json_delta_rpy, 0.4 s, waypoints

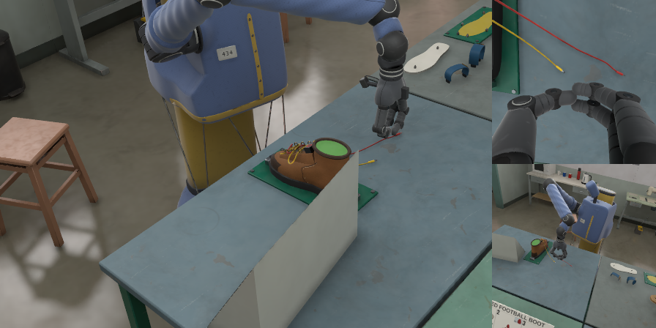R 791 112 887, 1 0 -100, -40 91 -1, 0, tips 0 -7 158, 15 6 160, -15 6 160. Base. Camera 1942 -880 1911, -73 35 -59, 49 87 -9

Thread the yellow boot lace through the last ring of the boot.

{"arm": {"position": {"x": 11.4, "y": -28.6, "z": -43.2}, "rotation": {"roll": 0.3, "pitch": 0.4, "yaw": 13.7}, "grip": 0.03, "thumb": {"thumb_x": 0.0, "thumb_y": -7.8, "thumb_z": -0.1}, "index": {"index_x": 0.0, "index_y": 7.4, "index_z": -0.1}, "middle": {"middle_x": 0.0, "middle_y": 7.5, "middle_z": -0.4}}}
